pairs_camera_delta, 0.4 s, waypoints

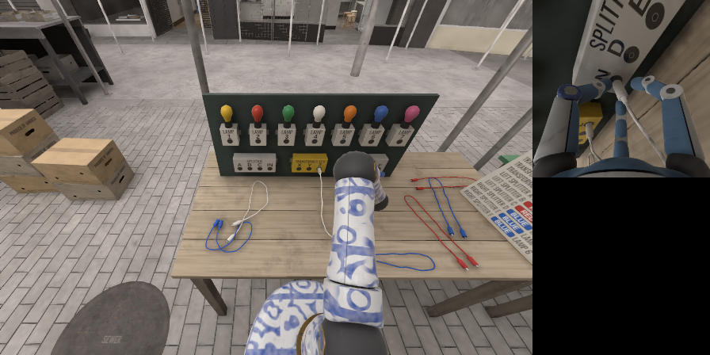R 393 -19 961, -1 -40 92, -1 92 40, 33, tips 0 -24 146, 22 12 146, -21 12 146. Base. Head 0 46. Camera 775, 0 -70 -72

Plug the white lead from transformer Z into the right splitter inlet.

position x=+1 y=+1 z=+0 rotation rx=+1.3 ry=-0.1 rz=+0.0 grip=-4 thumb thumb_x=+0 thumb_y=+2 thumb_z=+0 index index_x=-3 index_y=+0 index_z=+0 middle middle_x=+2 middle_y=-1 middle_z=+0 | base forward=-1 left=+0 turn_left=+0.0
